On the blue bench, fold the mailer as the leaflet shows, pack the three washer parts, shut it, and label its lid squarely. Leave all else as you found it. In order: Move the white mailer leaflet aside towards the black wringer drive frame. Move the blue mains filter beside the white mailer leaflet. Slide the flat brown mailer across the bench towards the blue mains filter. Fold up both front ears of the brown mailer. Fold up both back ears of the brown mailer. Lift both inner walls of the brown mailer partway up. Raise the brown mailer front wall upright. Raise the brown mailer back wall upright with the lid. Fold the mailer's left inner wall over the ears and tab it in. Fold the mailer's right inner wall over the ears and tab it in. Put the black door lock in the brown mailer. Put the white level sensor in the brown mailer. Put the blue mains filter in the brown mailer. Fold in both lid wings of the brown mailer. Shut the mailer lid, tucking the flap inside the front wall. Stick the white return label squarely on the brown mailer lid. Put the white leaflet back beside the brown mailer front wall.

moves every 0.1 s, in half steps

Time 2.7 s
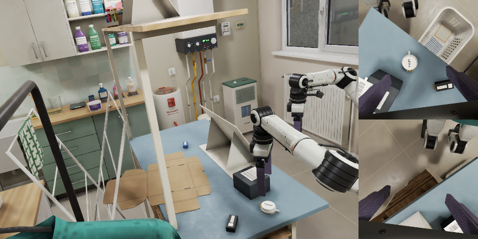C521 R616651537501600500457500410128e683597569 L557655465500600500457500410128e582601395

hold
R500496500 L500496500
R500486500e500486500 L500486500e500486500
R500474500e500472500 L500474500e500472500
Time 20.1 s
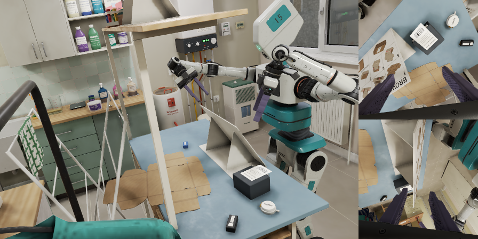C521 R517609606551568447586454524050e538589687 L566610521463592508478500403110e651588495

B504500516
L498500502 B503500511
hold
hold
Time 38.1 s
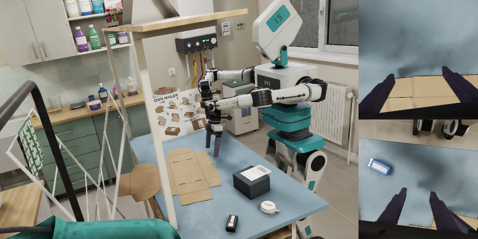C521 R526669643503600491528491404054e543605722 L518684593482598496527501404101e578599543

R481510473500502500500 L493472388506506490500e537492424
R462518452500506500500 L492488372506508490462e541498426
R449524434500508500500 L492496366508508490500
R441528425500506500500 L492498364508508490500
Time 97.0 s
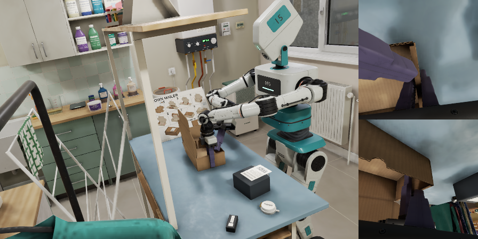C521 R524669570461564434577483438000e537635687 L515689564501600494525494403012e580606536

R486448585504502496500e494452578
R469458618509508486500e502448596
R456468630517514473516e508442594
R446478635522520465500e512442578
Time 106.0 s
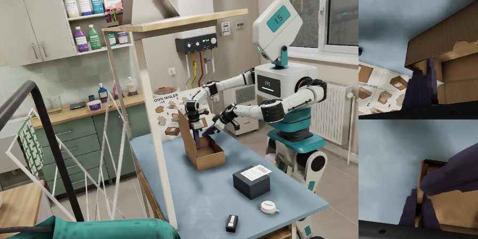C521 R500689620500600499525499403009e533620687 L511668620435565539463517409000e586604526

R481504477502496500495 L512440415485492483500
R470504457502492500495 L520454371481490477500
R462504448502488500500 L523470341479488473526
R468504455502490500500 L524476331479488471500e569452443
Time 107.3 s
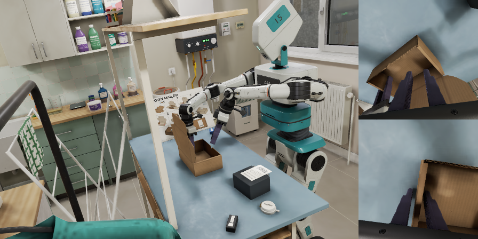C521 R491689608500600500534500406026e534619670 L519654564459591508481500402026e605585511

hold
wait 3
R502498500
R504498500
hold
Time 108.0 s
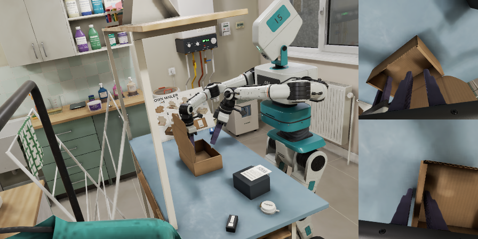C521 R491689608500600500534500406026e534619670 L520655564459591508481500402026e605585510

hold
R500468500 L505504470500486500540
R500434500 L509510436500470500540
R500410500 L514514407500460500540e535500476
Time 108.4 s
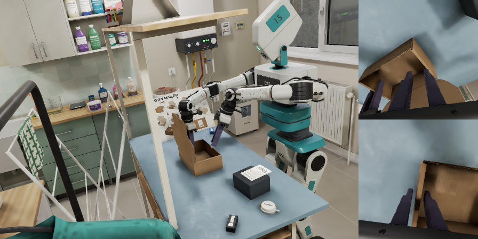C521 R491679608500600500534500406026e534613671 L521656554458591502496500400026e610586507

R500406502 L517516389500458498540e541502474
R499420514 L517516383500456498540e541506474
R499440530 L517516381498452500500e535508478
R497452566500496498500 L517518381498450500500e531510481
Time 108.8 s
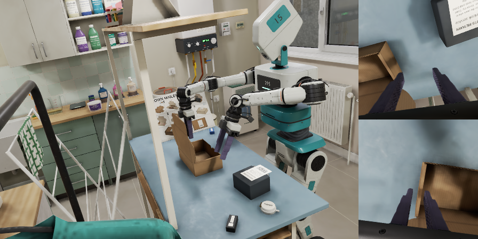C521 R491664611500600500534500406026e533607673 L524659532460591489527500404067e616587503

R495454600500490500500 L517518381498450500500e525512485
R493458616500484500500 L517518383498450500500e518510489
R495462616500482498500 L515514381500450500500e510508494
R495464616502482498500 L509514379500450500500
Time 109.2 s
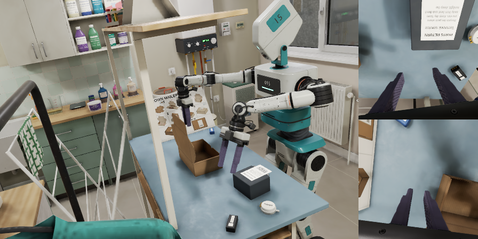C521 R490654635500600499543500410026e533604695 L528663505467591475561500421067e621589500

R495466612502480498500e518484579 L505514380498452500500
R496474586500482500500 L497514382498454500500
R499482556500484500500 L493518384500456500500
R499492526502490498500 L489536392500460500500
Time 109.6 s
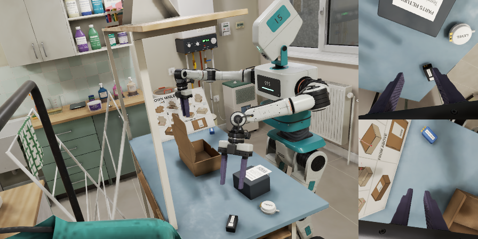C521 R489648655500600499556500417026e537602710 L527667476480591464587500451067e614595502

R498498508 L490554404498466500500e449532520
L491556428498480500500e459532518
L492544454498492500500e477528513
L495524478
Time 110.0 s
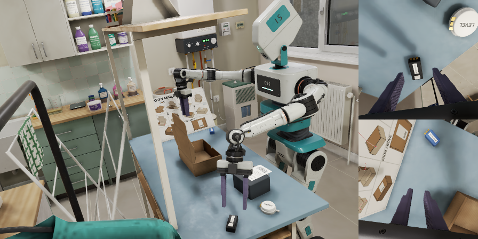C521 R489648656500600500557500418026e537602709 L526677462485591462593500464067e608600505

hold
hold
hold
L500500500
hold
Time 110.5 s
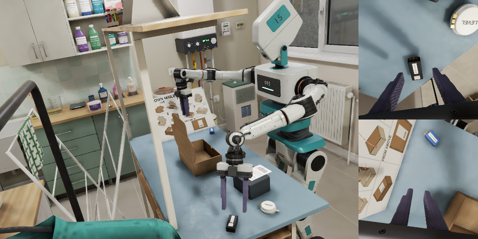C521 R489648656500600500556500417026e537602709 L526678461485591461593500463067e607601505

L496512498
L488534495498498502500
L484548491
L485548487
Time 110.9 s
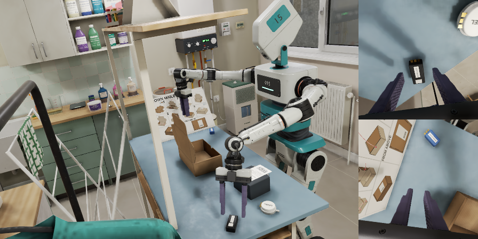C521 R489648656500600500556500417026e537602709 L524684460485590460593500464067e604605507

L491536486500498500460
L496522490500498500460
L498508496500500500460
L500502500
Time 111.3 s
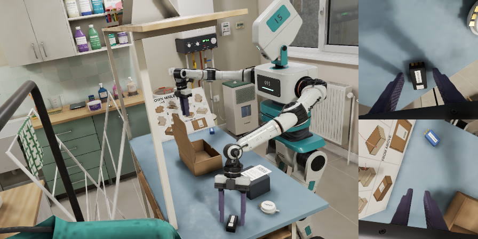C521 R489648656500600500556500417026e537602709 L522690458485591460594500465067e601609509

hold
L500500500500500500471
hold
L500500500
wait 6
L502500500
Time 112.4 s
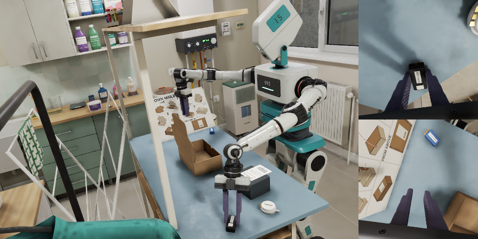C521 R489648656500600500556500417026e537602709 L522690458485591460594500465033e601609509

hold
hold
hold
L500472504
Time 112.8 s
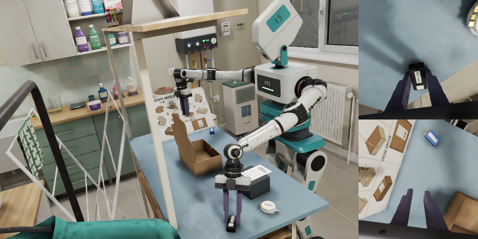C521 R489648656500600500556500417026e537602709 L523689458485591460594500465033e601609509

L503442512500502500500
L504422540500508500500e533442480
L507420572500514500500e543432478
L513434602500520500500
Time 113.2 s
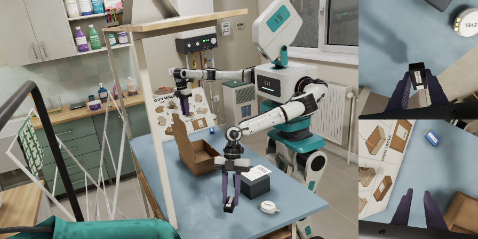C521 R489648656501600500556500417026e537602709 L524673470481590461591500458033e608598505

L513452620500524500500
L510464626502528498500
L504468628502530498500e514472499
L492478629502532498500e494474510
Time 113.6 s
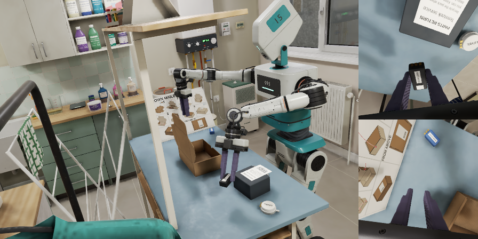C521 R489648656501600500556500417026e537602709 L525665497474590466579500439033e615590502

L480488631502534498500e479482517
L470494629500534500500e465488524
L468496630500532500500e455486532
L468498628502530500500
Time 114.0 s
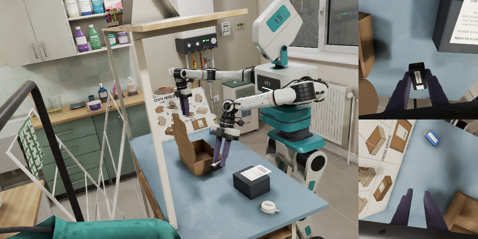C521 R489648656500600500556500417026e537602709 L518663529466590474560500420033e605586510

L466496628502528500500
L466498628500526500500e444492551
L466500626500522500500e443492559
L467512622500514500500e439504565
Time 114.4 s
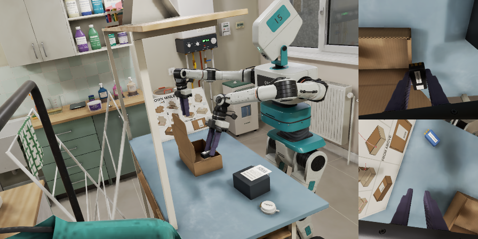C521 R489648656500600500556500417026e537602709 L512663554463590479547499412033e595585519

L471534611e439516569
L479572573e452534552
L490602535e469550527
L496596510502500502500e482548511
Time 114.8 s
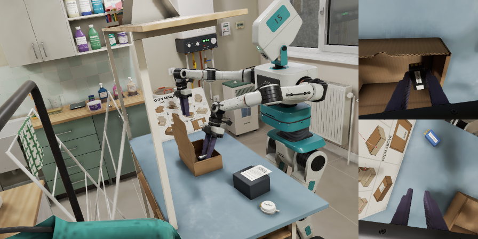C521 R489648655500600500556500417026e537602709 L508683568462590480546499411033e583595532

L500572500
L502544498
L500524498500500500512
L500512498
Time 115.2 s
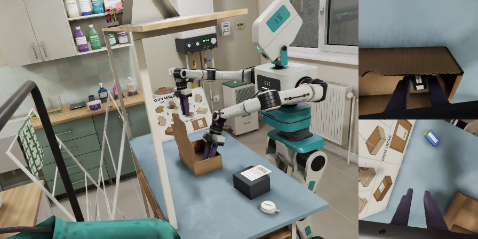C521 R489648656500600500556500417026e537602709 L508689567462590480546500411033e583599532

hold
hold
hold
hold
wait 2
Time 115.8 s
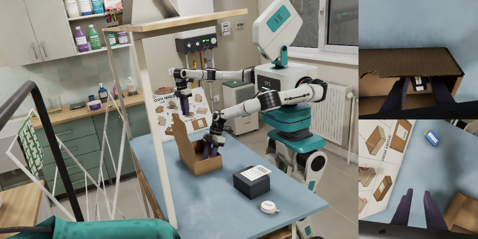C521 R489648656500600500556500417026e537602709 L508690567462590480546500411045e583599532

L500468500
L500432500
L504402494e519444487
L511388485e527438481
